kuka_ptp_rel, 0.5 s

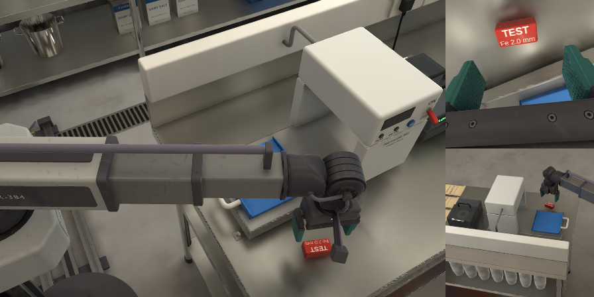R joints 29 125 115 0 -90 -99, 610 -309 98, 0 1 -100, -94 34 0, 92. Torso joints 661. Camera 246 -565 838, 30 56 -77, 88 -47 0

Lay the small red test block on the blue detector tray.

PTP_REL {A1 0.06, A2 1.2, A3 1.2, A4 0.09, A5 -0.18, A6 0.06}
SET_torso({t1 -5.3})
